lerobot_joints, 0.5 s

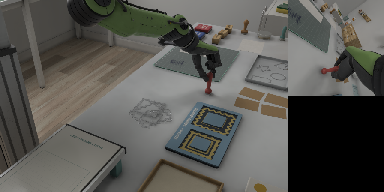R joints -9 34 78 -33 16, 424 -485 70, 2 -41 -91, 99 -11 7, 8, tips 15 30 124, 15 61 126, 6 43 74, -10 40 66. Torso joints 849. Camera -350 -946 549, 59 60 -54, 71 -70 0
{"j1.pos": -8.6, "j2.pos": 33.8, "j3.pos": 78.1, "j4.pos": -32.9, "j5.pos": 15.5, "grip.pos": 8, "thumb_x.pos": 14.7, "thumb_y.pos": 29.6, "thumb_z.pos": 124.1, "index_x.pos": 15.3, "index_y.pos": 61.4, "index_z.pos": 125.8, "middle_x.pos": 6.1, "middle_y.pos": 43.3, "middle_z.pos": 73.8, "ring_x.pos": -10.3, "ring_y.pos": 40.1, "ring_z.pos": 65.7, "t1.pos": 848.9}

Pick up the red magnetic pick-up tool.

{"j1.pos": -8.6, "j2.pos": 33.8, "j3.pos": 78.1, "j4.pos": -32.9, "j5.pos": 15.5, "grip.pos": 0, "thumb_x.pos": 16.7, "thumb_y.pos": 40.5, "thumb_z.pos": 120.6, "index_x.pos": 17.5, "index_y.pos": 50.0, "index_z.pos": 121.6, "middle_x.pos": 6.1, "middle_y.pos": 43.4, "middle_z.pos": 71.0, "ring_x.pos": -10.3, "ring_y.pos": 40.1, "ring_z.pos": 62.7, "t1.pos": 848.9}
